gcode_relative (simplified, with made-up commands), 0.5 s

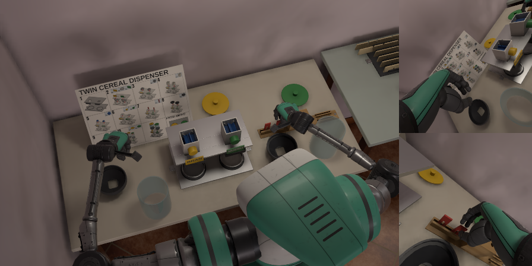R 564 -249 844, 15 0 -99, 99 1 15, 14, tips 15 32 124, 23 61 125, 6 61 125, -10 40 66, -21 39 60. L 468 374 1066, 0 1 -100, -91 42 0, 11, tips 15 -34 124, 24 -60 126, 6 -60 125, -10 -40 66, -21 -39 59. Base. Camera -319 304 2464, 49 -12 -86, -27 -96 -2

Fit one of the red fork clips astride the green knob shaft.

T1 G91 G1 X0.0 Y0.0 Z0.0 A0.0 B0.0 C0.0 S0.0
T1 M100 (thumb) 0.5 9.6 0.1
T1 M100 (index) -0.1 -9.3 -0.4
T1 M100 (middle) 0.0 -9.3 0.1
T2 G91 G1 X0.0 Y0.0 Z0.0 A0.0 B0.0 C0.0 S12.2
